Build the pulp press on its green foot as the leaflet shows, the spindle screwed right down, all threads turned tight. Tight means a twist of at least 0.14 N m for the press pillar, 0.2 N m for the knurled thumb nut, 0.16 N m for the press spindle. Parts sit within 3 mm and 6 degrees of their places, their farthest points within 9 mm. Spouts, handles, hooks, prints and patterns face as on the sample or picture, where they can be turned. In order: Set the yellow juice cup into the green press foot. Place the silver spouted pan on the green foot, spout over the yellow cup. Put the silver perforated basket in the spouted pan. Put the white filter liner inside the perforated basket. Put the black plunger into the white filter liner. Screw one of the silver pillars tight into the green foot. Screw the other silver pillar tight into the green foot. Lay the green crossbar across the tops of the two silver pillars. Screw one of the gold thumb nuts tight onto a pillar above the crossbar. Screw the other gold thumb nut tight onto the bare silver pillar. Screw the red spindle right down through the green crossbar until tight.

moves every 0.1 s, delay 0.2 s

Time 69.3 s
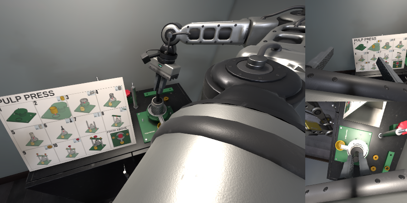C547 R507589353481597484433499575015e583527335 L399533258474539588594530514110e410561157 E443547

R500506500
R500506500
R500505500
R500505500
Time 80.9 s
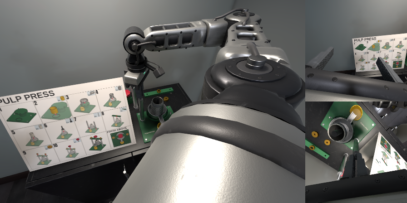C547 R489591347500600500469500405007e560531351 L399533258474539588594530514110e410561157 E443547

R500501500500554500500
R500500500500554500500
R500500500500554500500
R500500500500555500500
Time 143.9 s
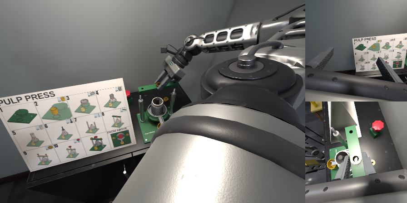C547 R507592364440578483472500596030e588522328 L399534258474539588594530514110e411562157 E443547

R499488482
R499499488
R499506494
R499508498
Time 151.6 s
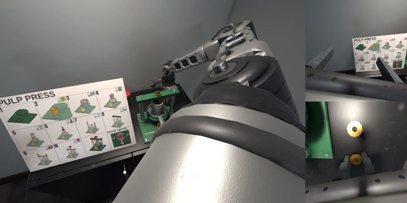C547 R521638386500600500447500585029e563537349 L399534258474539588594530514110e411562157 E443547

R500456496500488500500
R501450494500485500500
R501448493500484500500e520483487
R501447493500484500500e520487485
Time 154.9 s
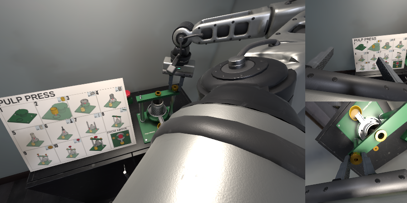C547 R525590358500600500403500523029e588516328 L399534258474539588594530514110e411562157 E443547

R500500500
hold
hold
hold
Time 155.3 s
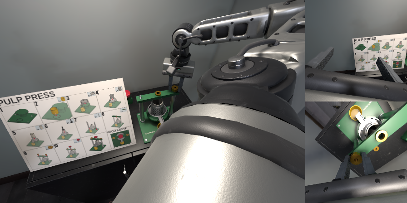C547 R525591358500600500403500523029e587516328 L399534258474539588594530514110e411562157 E443547

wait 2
R500500500500504500500
R500500500500522500500
R500500500500541500500
R500500500500550500500
R500500500500552500500e500501500
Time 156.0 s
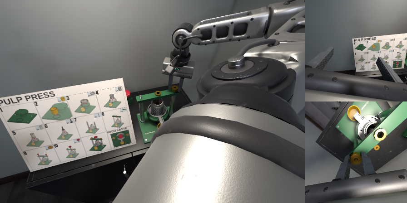C547 R525591358500600500407500536029e587516328 L399534258474539588594530514110e411562157 E443547

R501500500500552500500
R501500500500552500500
R500500500500553500500
R500501500500553500500e499502501
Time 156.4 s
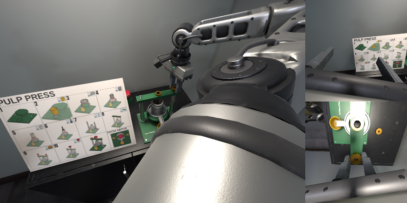C547 R525591358500600500456500590029e587515328 L399534258474539588594530514110e410562157 E443547

R500501500500552500500
R501501500500552500500
R501501500500553500500
R500501500500553499500
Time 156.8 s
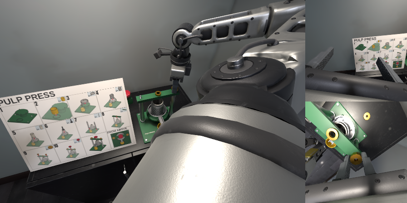C547 R525591358500600500531500595029e587515328 L399534258474539588594530514110e410562157 E443547

R500501500500552500500e499502501
R501501500500552500500
R501501500500553500500
R500501500499553500500
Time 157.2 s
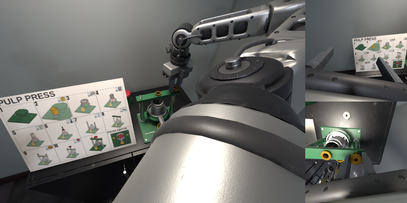C547 R525591358500600500584500555029e587514328 L399534258474539588594530514110e411562157 E443547

R500501499499552500500e499501501
R500501499500552500500
R500501499499552500500
R500501500499553500500e501501500
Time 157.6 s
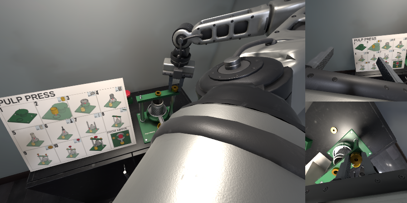C547 R525591358500600500596500471029e587514328 L399534258474539588594530514110e411562157 E443547

R500501500499553500500
R500501500499552500500
R500501499500552500500
R500501499500549500500e500501500
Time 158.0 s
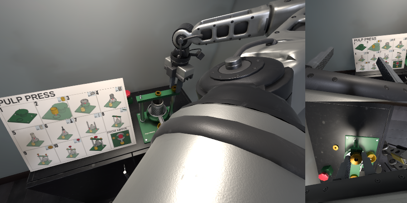C547 R525591358500600500557500418029e587514328 L399534258474539588594530514110e411562157 E443547

R500501500499531500500
R500501500499512500500
hold
hold
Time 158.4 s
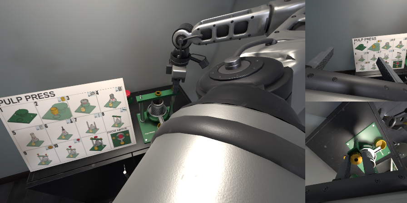C547 R525591358500600500489500401029e587514328 L399534258474539588594530514110e411562157 E443547

R500501500500500500511
hold
hold
hold
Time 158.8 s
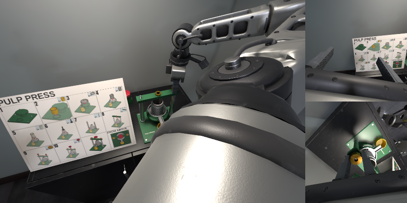C547 R525591358500600500484500401039e587514328 L399534258474539588594530514110e411562157 E443547

R500500500500496500500
R500500500500478500500
R500500500500458500500
R500499500500448500500
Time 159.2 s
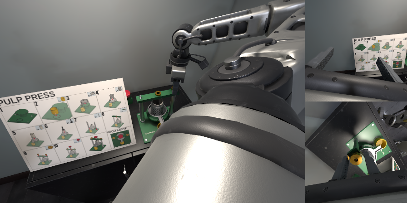C547 R525592358500600500485500401040e587514328 L399534258474539588594530514110e411562157 E443547

R500499500500447500500e500502500
R500500500500447500500
R500500500500447500500
R500500500500447500500e502502499
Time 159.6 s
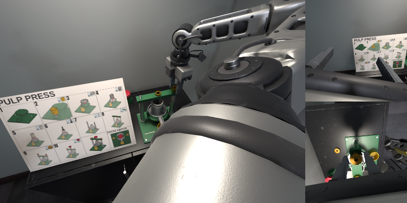C547 R525591358500600500552500414040e587514328 L399534258474539588594530514110e411562157 E443547

R500500500499446500500
R500500500499446500500
R500500500500447500500
R500500500500447501500e501502499
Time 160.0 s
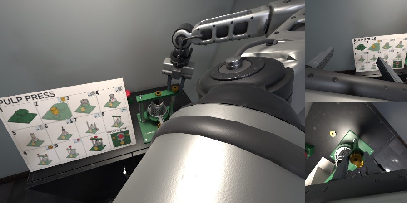C547 R525591358500600500594500467040e587514328 L399534258474539588594530514110e411562157 E443547

R500500500500447501500
R500500500500447500500
R500500500500447500500
R500500500500446500500e501502500
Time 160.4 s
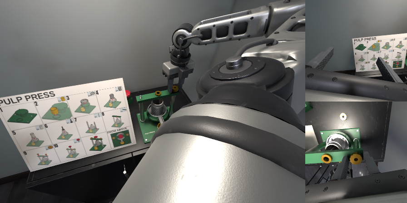C547 R525591358500600499586501552040e587515328 L399534258474539588594530514110e410562157 E443547

R500500500500446500500
R500500500500447501500
R500500500500447501500
R500500500500447500500e501504500
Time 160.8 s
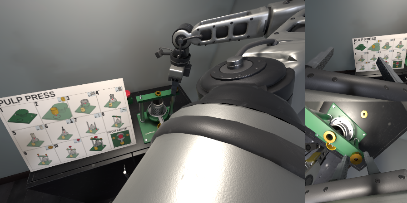C547 R525592358500600499524500597040e587515328 L399534258474539588594530514110e411562157 E443547

R500500500500447500500
R500500500500446500500
R500500500500446500500
R500500500500447500500
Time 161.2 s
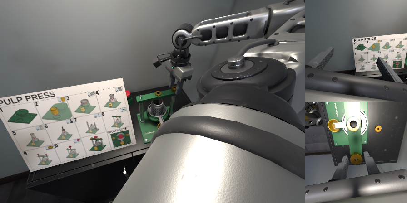C547 R525592358500600500457500590040e587516328 L399534258474539588594530514110e411562157 E443547

R500500500500447500500e502503499
R500500500500447500500
R500500500500447500500
R500500500500447500500
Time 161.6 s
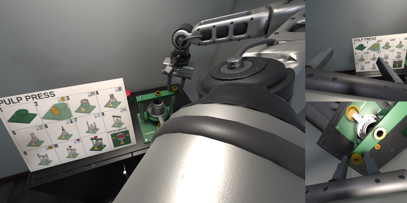C547 R525592358500600500403500524040e587515328 L399534258474539588594530514110e411562157 E443547

R500500500500450500500
R500500500500468500500
R500500500500488500500
hold
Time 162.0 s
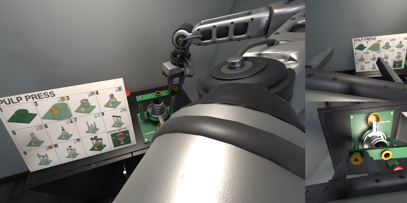C547 R525591358500600500409500458040e587515328 L399534258474539588594530514110e411562157 E443547

R500500500500500500482
hold
hold
hold
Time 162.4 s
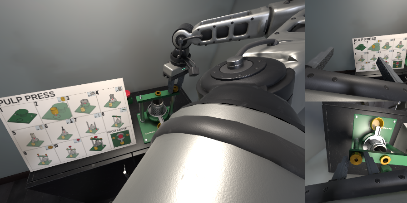C547 R525591358500600500419500441035e587515328 L399534258474539588594530514110e411562157 E443547

R500500500500504500500
R500500500500522500500e501504500
R500500500500542500504
R500500500500551500500
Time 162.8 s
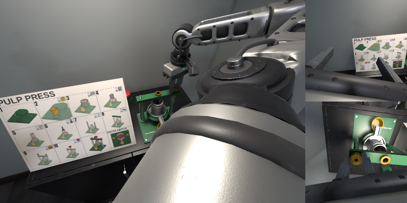C547 R525591358500600500418500442029e587515328 L399534258474539588594530514110e411562157 E443547

R500500500500553500500
R500500500500554500500
R500500500500554500500e500502500
R500500500500553500500
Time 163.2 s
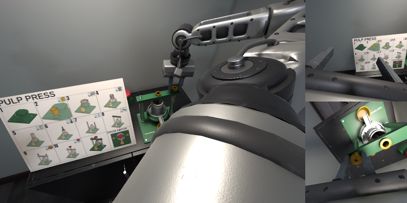C547 R525592358500600500400500507029e587515328 L399534258474539588594530514110e411562157 E443547

R501500500500553500500
R501500500500553500500
R501500500500553500500e500501500
R501500500500554500500
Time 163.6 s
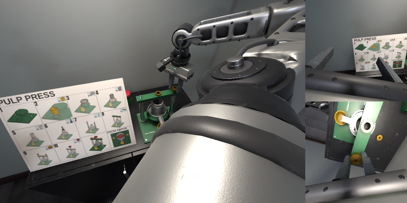C547 R525591358500600500434500575029e587515328 L399534258474539588594530514110e410562157 E443547

R501500500500554500500
R501500500500553500500
R501500500500553500500e501501499
R501500500500554500500
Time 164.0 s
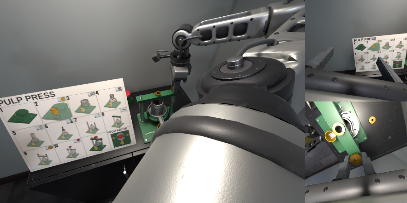C547 R525592358500600500507500600029e587515328 L399534258474539588594530514110e411562157 E443547

R501500500500554500500
R501500499500553500500
R501500499500553500500e501501499
R501500499499553500500
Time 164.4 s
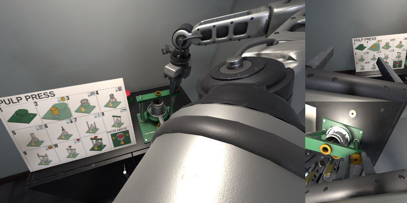C547 R525592358500600500576500566029e587515328 L399534258474539588594530514110e411562157 E443547

R500500499499553500500
R500500499500554500500
R500500499500554500500
R500500499499553500500e499501501
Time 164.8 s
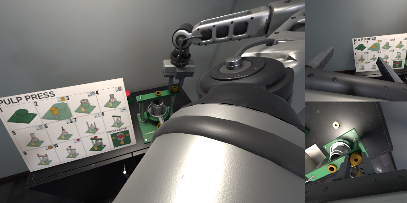C547 R525592358500600500600500494029e587514328 L399534258474539588594530514110e411562157 E443547

R500500499499553500500
R500500499500553500500
R500500499500554500500e500501500
R500500500499554500500
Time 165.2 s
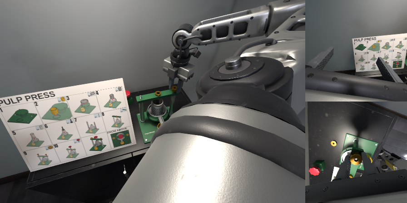C547 R525592358500600500573500432029e587514328 L399534258474539588594530514110e411562157 E443547

R500500500499550500500
R500500500500531500500
R500500500500512500500
hold
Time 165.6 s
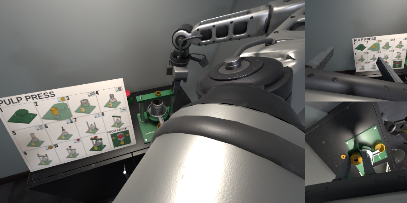C547 R525592358500600500495500400029e587514328 L399534258474539588594530514110e411562157 E443547

hold
R500500500500500500511
hold
hold
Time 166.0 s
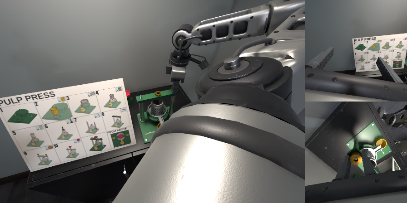C547 R525592358500600500484500401029e587513328 L399534258474539588594530514110e411562157 E443547

hold
R500500500500496500500
R500500500500478500500
R500500500500458500500e500503500
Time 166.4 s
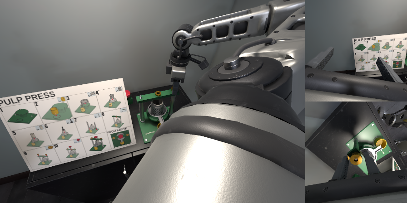C547 R525592358500600500485500401040e587513328 L399534258474539588594530514110e411562157 E443547

R500500500500449500500
R500500500500447500500
R500500500500446500500
R500500500500446500500e501503500
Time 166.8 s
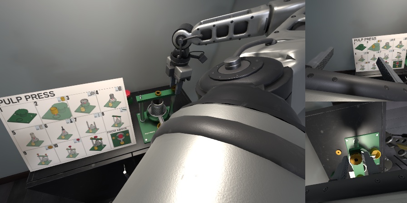C547 R525592358500600500543500410040e587514328 L399534258474539588594530514110e410562157 E443547

R500500500500447500500
R500500500500447500500
R500500500500447500500
R500500500500447500500e501503500
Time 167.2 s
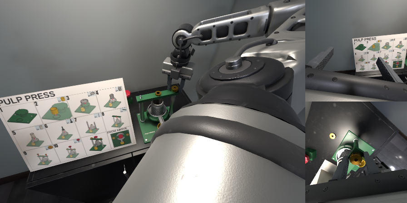C547 R525592358500600500594500467040e587514328 L399534258474539588594530514110e410562157 E443547

R500500500500447500500
R500500500500446500500
R500500500500446500500
R500500500500447500500
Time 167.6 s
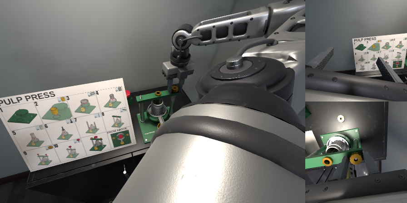C547 R525592358500600500590500543040e587515328 L399534258474539588594530514110e410562157 E443547

R500500500500447500500e502503499
R500500500500447500500
R500500500499447500500
R500500500499447500500
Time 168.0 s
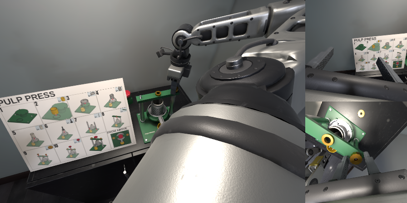C547 R525592358500600500533500594040e587515328 L399534258474539588594530514110e411562157 E443547

R500500500500446500500
R500500500500446501500e501503499
R500500500500447501500
R500500500500447500500
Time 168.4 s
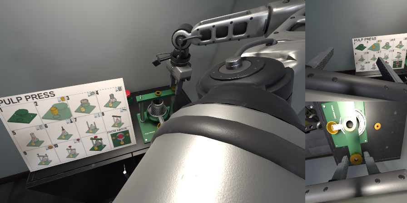C547 R525592358500600500457501590040e587515328 L399534258474539588594530514110e410562157 E443547

R500500500500447500500
R500500500500450500500
R500500500500468500500e501503500
hold
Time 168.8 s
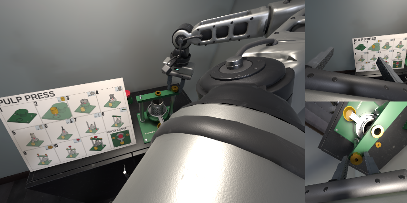C547 R525592358500600499406500534040e587515328 L399534258474539588594530514110e410562157 E443547

hold
R500500500500500500482
hold
hold
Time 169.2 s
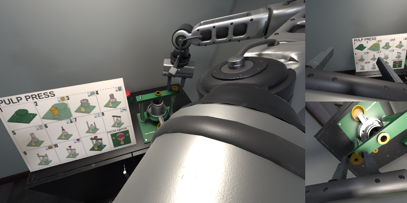C547 R525592358500600500401500515039e587516328 L399534258474539588594530514110e411562157 E443547

hold
R500500500500504500500
R500500500500522500504
R500500500500542500500
R500500500500551500500
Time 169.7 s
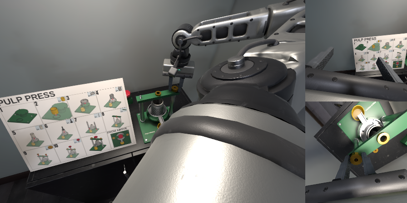C547 R525592358500600500401500517029e587516328 L399534258474539588594530514110e411562157 E443547

R500500500500553500500e500501500
R501500500500553500500
R501500500500553500500
R500500500500554500500
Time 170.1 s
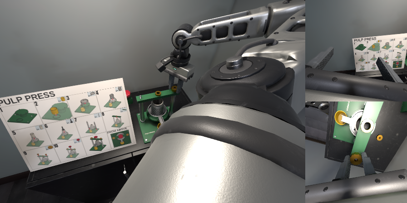C547 R525592358500600500434500575029e587515328 L399534258474539588594530514110e411562157 E443547

R501500500500554500500e501501499
R501500500500553499500
R501500500500553499500
R501500500500554500500
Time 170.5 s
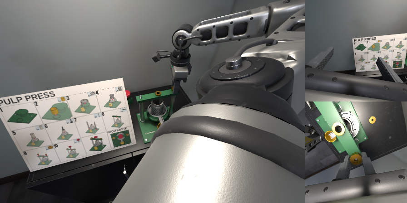C547 R525592358500600500507500600029e587515328 L399534258474539588594530514110e411562157 E443547

R501500500500554499500e501501500
R500500500500553499500
R501500499500553500500
R501500499500553500500
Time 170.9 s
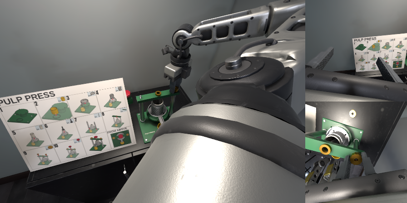C547 R525592358500600500569500573029e587515328 L399534258474539588594530514110e411562157 E443547

R500500499499553499500e500501501
R500500499499553500500
R500500499499554500500
R500500499499554500500
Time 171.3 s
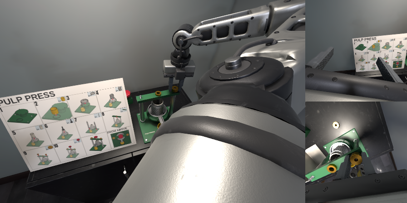C547 R525592358500600500600500493029e587514328 L399534258474539588594530514110e411562157 E443547

R500500499499553500500e499501501
R500500500499553500500
R500500500499553500500
R500500499499554500500e500500500
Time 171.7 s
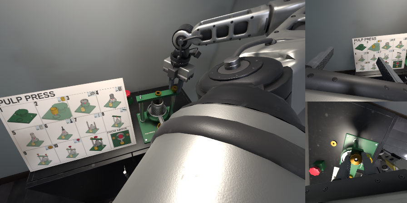C547 R525592358500600500566500425029e587514328 L399534258474539588594530514110e411562157 E443547

R500500499500550500500
R500500500499532500500
R500500500499512500500
hold
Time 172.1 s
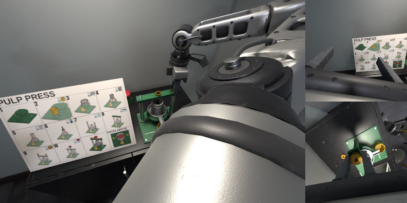C547 R525592358500600500495500400029e587514328 L399534258474539588594530514110e411562157 E443547

hold
R500500500500500500511
hold
hold
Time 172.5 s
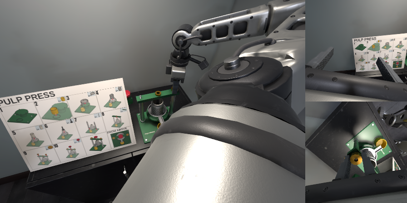C547 R525592358500600500484500401029e587513328 L399534258474539588594530514110e411562157 E443547

hold
R500500500499496500500
R500500500499478500500
R500500500500458500500
